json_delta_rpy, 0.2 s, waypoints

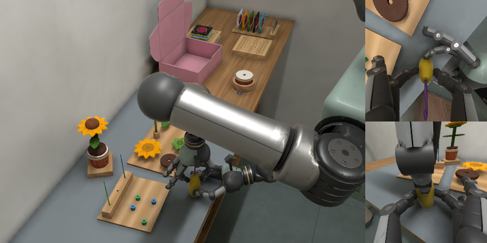R 468 84 36, 74 65 -17, 66 -75 0, 27, tips 0 -24 145, 23 78 145, 0 20 145, -23 78 145. L 473 87 74, 0 -1 -100, -76 -65 0, 27, tips 0 23 144, 23 -89 140, 0 -22 146, -23 -84 143. Base. Camera -27 843 1061, 45 -62 -64, -82 -57 -2

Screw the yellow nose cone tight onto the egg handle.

{"right": {"position": {"x": 1.1, "y": -0.7, "z": -1.3}, "rotation": {"roll": -0.1, "pitch": 0.1, "yaw": 0.4}, "grip": 0.09, "thumb": {"thumb_x": 0.0, "thumb_y": 30.0, "thumb_z": -13.8}, "index": {"index_x": 0.0, "index_y": -0.2, "index_z": 0.1}, "middle": {"middle_x": 0.0, "middle_y": -37.7, "middle_z": -19.3}, "ring": {"ring_x": 0.0, "ring_y": -0.2, "ring_z": 0.1}}, "left": {"position": {"x": 0.1, "y": 0.9, "z": 0.0}, "rotation": {"roll": 0.1, "pitch": 0.0, "yaw": 2.0}, "thumb": {"thumb_x": 0.0, "thumb_y": 0.9, "thumb_z": 0.0}, "index": {"index_x": 0.0, "index_y": -0.5, "index_z": -0.1}, "middle": {"middle_x": 0.0, "middle_y": 0.1, "middle_z": -0.5}, "ring": {"ring_x": 0.0, "ring_y": 0.0, "ring_z": -0.9}}}
